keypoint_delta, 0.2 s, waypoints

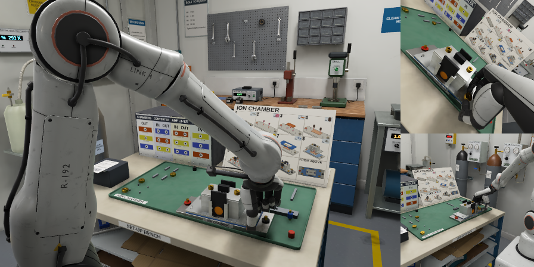R 136 465 703, 0 100 1, 25 0 97, 11, tips 25 43 155, 25 89 157, 9 62 105, -14 57 94, -30 55 85. Base. Camera 491, -1 27 96, 100 3 0

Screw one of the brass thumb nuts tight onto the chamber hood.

R502500502501500504499500496t500501500i500494500m500500500r500500499l500500500 B500500500
